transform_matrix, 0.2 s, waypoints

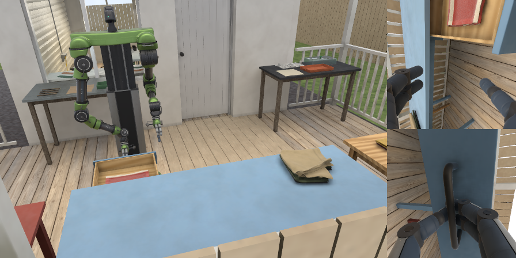R 253 -45 712, 96 0 -28, 28 1 96, 0, tips 0 -4 143, 12 0 145, -12 1 144. L 283 221 883, 81 0 -59, -59 0 -81, 85, tips 0 52 145, 12 -50 146, -12 -50 147. Base. Camera 2100 77 1857, -87 19 -45, 23 97 -4
right matrix: 0.000 0.283 0.959 0.253 1.000 0.005 -0.002 -0.045 -0.005 0.959 -0.283 0.712; gripper: 0.000; thumb: 0.000 -0.004 0.143; index: 0.012 0.000 0.145; middle: -0.012 0.001 0.144
left matrix: 0.002 -0.591 0.807 0.283 -1.000 -0.005 -0.001 0.221 0.004 -0.807 -0.591 0.883; gripper: 0.085; thumb: 0.000 0.052 0.145; index: 0.012 -0.050 0.146; middle: -0.012 -0.050 0.147
base: 0.000 0.000 0.000

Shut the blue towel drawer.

right matrix: 0.000 0.283 0.959 0.261 1.000 0.004 -0.001 -0.045 -0.004 0.959 -0.283 0.713; thumb: 0.000 0.016 0.130; index: 0.012 -0.016 0.136; middle: -0.012 -0.013 0.136
left matrix: 0.002 -0.591 0.807 0.283 -1.000 -0.005 -0.001 0.220 0.004 -0.807 -0.591 0.883; middle: -0.012 -0.051 0.147
